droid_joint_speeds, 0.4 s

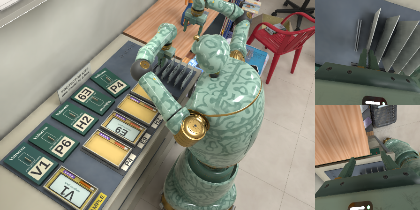R joints 154 81 -107 118 -127 144 -108, 421 -397 973, 0 0 -100, -100 -2 0, 75. L joints 125 -13 -91 75 139 -109 34, 467 -143 898, 3 0 -100, -100 -2 -3, 7. Torso joints 145. Base. Camera 37 846 1898, 24 -58 -78, -86 -50 11

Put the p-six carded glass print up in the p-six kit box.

[0.00, 0.00, 0.00, 0.00, 0.00, 0.00, 0.00, 0.32, 0.06, 0.00, 0.03, -0.02, 0.07, -0.05, 0.01, 1.00, 0.000, 0.000, 0.000, 0.000]
